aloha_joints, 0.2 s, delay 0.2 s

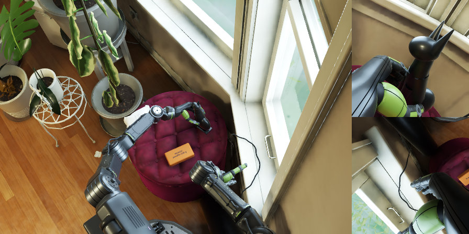R joints 110 10 -96 106 78 -91 -74, 476 -2 844, 91 -16 -37, -37 6 -93, 96, tips 15 -12 123, 21 106 124, 4 106 125, -13 107 122, -28 104 102. L joints 25 39 -16 48 119 -37 -18, 597 394 543, 39 -78 -49, -90 -43 -1, 42, tips 15 -16 125, 20 -72 125, 3 -74 125, -12 -72 121, -28 -69 109. Torso joints 183. Camera 102 -328 2292, 21 41 -89, 80 -60 -9
[0.435, 0.687, -0.277, 0.837, 2.075, -0.653, -0.309, 0.43, 0.015, -0.016, 0.125, 0.020, -0.072, 0.125, 0.003, -0.074, 0.125, -0.012, -0.072, 0.121, -0.028, -0.069, 0.109, 1.912, 0.177, -1.670, 1.852, 1.359, -1.589, -1.298, 1.00, 0.015, -0.012, 0.123, 0.021, 0.106, 0.124, 0.004, 0.106, 0.125, -0.013, 0.107, 0.122, -0.028, 0.104, 0.102, 0.183]

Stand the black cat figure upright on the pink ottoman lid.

[0.433, 0.688, -0.277, 0.841, 2.075, -0.652, -0.306, 0.45, 0.015, -0.014, 0.125, 0.020, -0.074, 0.125, 0.003, -0.076, 0.125, -0.012, -0.074, 0.121, -0.028, -0.071, 0.109, 1.913, 0.177, -1.669, 1.854, 1.360, -1.590, -1.297, 1.00, 0.015, -0.012, 0.123, 0.021, 0.106, 0.124, 0.004, 0.106, 0.125, -0.013, 0.107, 0.122, -0.028, 0.104, 0.102, 0.183]
